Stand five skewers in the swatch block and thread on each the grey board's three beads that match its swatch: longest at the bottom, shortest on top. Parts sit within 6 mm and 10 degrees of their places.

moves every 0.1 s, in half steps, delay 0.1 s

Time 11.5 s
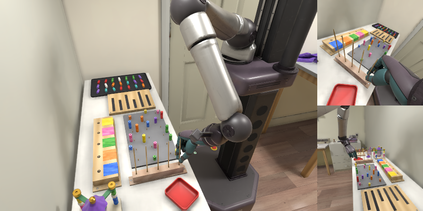C536 R515637365470594483452500587000t515540625i516555626m506544574r490540566l479540559e518528406

Rr500500497e495508502
R501498503t500506498i500494498m500500497r500500497l500500497
R501492503i500495499m500500497r500500497
R502488501
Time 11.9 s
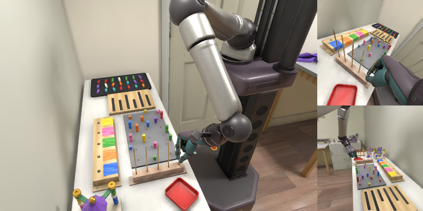C536 R514637365470594483452500588000t515540624i516554625m506544571r490540563l478540557e517529407

R502482501
R502482501i501494498m500500499r500501499l501501499
R501486503
R501492503
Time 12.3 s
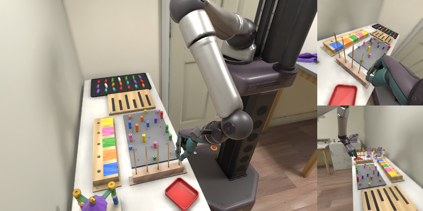C536 R515634365470594483451500587000t515540624i516554626m506544569r490541561l479540555e517527408

hold
hold
R501492503
R501486503
R501480503
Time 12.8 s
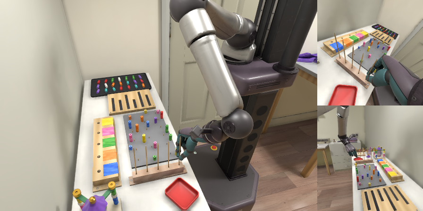C536 R514633365470594483452500587000t515540624i516554626m506544569r490541561l479541555e518527408

R501476503
R501466503
R497460505
R481460519
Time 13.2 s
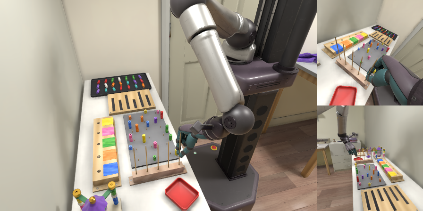C536 R514629365470594483452500587000t515540624i516554626m506544569r490541561l479541555e518524410

R458466537
R432476557
R416486569
R408494576
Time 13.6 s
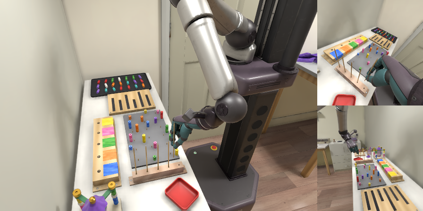C536 R508623370470594483451500587000t515540624i516554626m506544569r490541561l479541555e516518417

R405496576
R404498578
R404498578
R406498579e480490571
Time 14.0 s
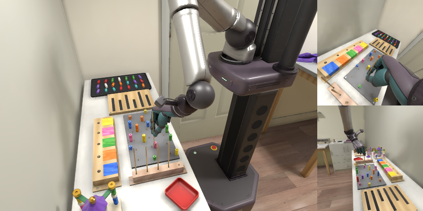C536 R491623383470594483452500587000t515540624i516554626m506544569r490541561l479541555e512513430

R407498577
R407498577
R405498576500500500500
R404496578
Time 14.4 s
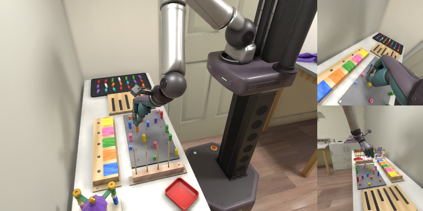C536 R473623397470594483452500587000t515540624i516554626m506544569r490541561l479541555e509511443

R406496579
R406496579
R407498577t502506499
R404500574
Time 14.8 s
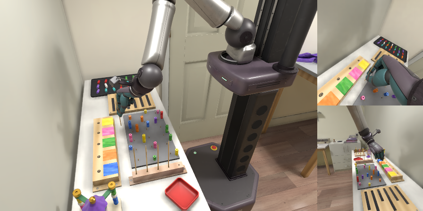C536 R456622410471594483452500587000t515540624i516554626m506544569r490541561l479541555e508511453

R406500566
R417504542
R429508519
R449510498
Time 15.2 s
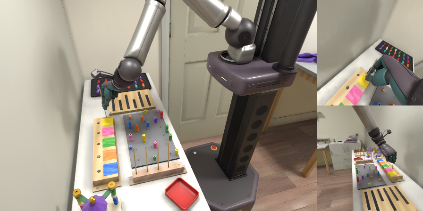C536 R439623422471594483451500587000t516540625i516554626m506544569r490541561l479541555e506514460

R465510488
R481512492
R494512499
R500512504
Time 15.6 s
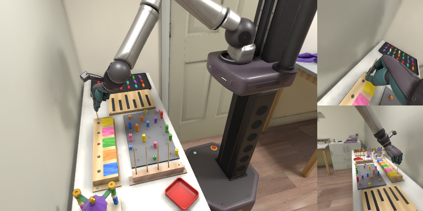C536 R431625421471594483452500587000t516540625i516554626m506544569r490541561l479541555e503518459

R503510504
R501506503
hold
hold
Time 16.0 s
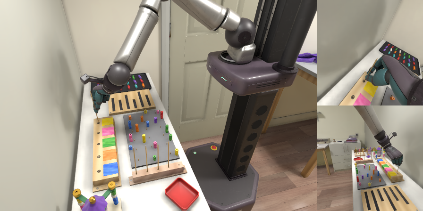C536 R431627421470594483452500587000t516540625i516554626m506544569r490541561l479541555e502520458

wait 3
R504498502
Rt500506498
hold
R502498501
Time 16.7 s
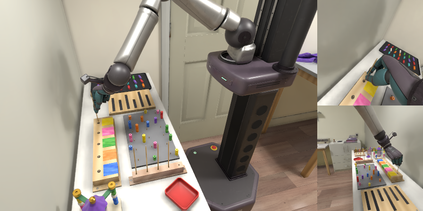C536 R431627421470594483452500587000t515540625i516554626m506544569r490541561l479541555e502520458

hold
hold
R503500499502500501500
R504502497503500504500
R504506497504500505500
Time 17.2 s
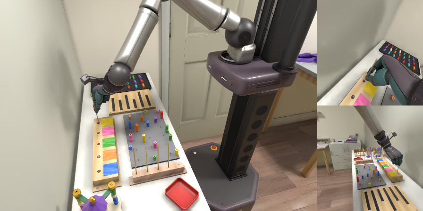C536 R431627421470594484452500587000t515540625i516554626m506544569r490541561l479541555e502520458

R503508499
R503508499
R502508501e494512503
R502506501
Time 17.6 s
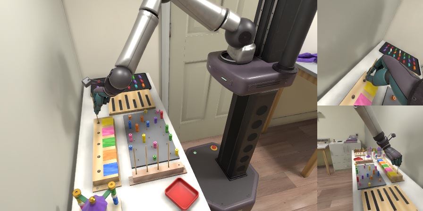C536 R431629421468594485452497587000t515540625i516554626m506544569r490541561l479541555e501521456

R501504503
hold
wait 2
R504502502
R504504502
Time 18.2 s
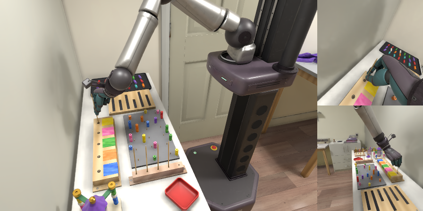C536 R431630421468594485452497587000t515540625i516554626m506544569r490541561l479541555e501522457

R504512502
R502516501
R502522501
R502524501
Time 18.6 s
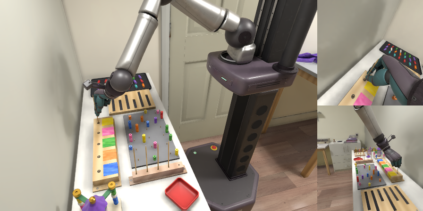C536 R432632421468594486452497587000t515540625i516554626m506544569r490541561l479541555e500523457

R502522501499500502500
R502516501
R502510501
hold
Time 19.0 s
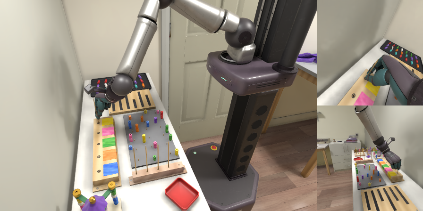C536 R432636421468594485452497587000t515540625i516554626m506544569r490541561l479541555e499526456

hold
hold
Rt500504499i501496499
Rt500501500i500499500
Rt500499500i500501500
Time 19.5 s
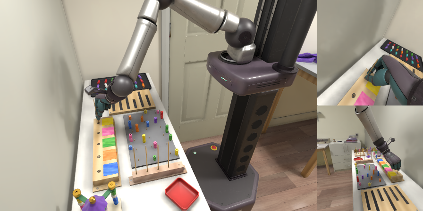C536 R432636421468593485452497587000t515540625i516554626m506544569r490541561l479541555e499526455

R501498503t500497500i499503500
Rt500495500i499505500
Rt500495499i499505499m500500502r500500502l500500502
Ri500502500l500499503
